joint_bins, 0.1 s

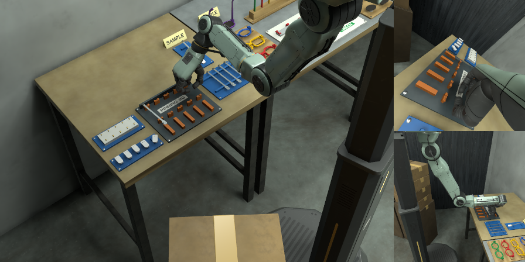R joints 20 21 74 34 -95 -88, 586 -73 34, -2 -6 -100, 33 94 -6, 3, tips 23 40 129, 24 73 130, 8 52 89, -13 49 79. Torso joints 741. Base. Camera -288 944 1324, 43 -50 -75, -80 -60 -5

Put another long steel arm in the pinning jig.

137 130 125 128 124 120 6 128 128 128 128 128 128 128 128 128 128 128 128 128 128 128 128
